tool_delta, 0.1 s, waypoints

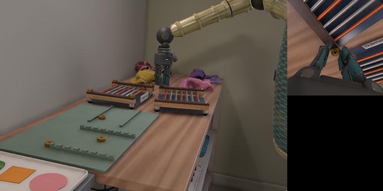R 108 288 1447, 0 100 0, -87 0 -50, 31. Base. Camera 366, 1 24 97, 100 -5 0

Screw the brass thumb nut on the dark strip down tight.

R500500499500500502485 B500500500
